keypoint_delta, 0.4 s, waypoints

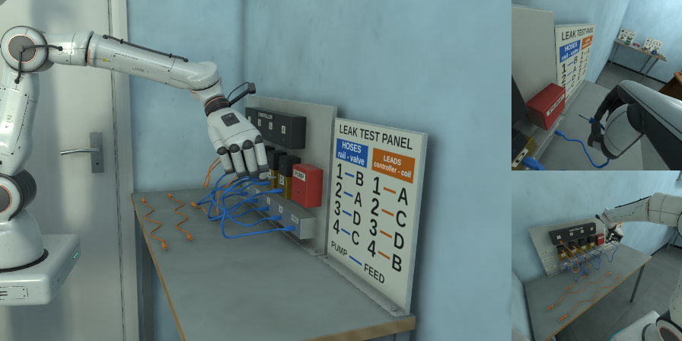R 12 251 1042, 29 95 11, 36 0 -93, 0, tips 24 52 155, 26 77 157, 10 63 94, -14 59 84, -30 58 76. Base. Camera 436, 0 21 98, 100 -2 0

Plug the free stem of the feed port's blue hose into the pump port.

R507504502500500504504500496t503520489i504482489m500500497r500501497l500501498 B500499500
